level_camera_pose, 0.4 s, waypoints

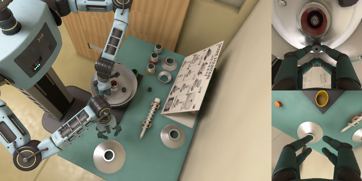R -106 972 222, 8 97 -23, 94 -1 33, 29, tips 18 -22 131, 19 23 131, -19 22 131, -19 -22 131. L -166 1002 441, -21 97 -12, 52 0 -86, 17, tips 20 16 129, 19 -17 131, -19 -4 126, -19 6 126. Base. Camera 1143, 1 91 41, 100 -1 0
R474743306508597477594499533029t500500500i500500500m500500500r500500500 L459750360479597488552500414017t500500500i500500500m500500500r500500500 B500500500

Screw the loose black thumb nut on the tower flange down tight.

R473743306i500499500 L458750361477597492536500407002t499469480i500547462m500533471r500467472
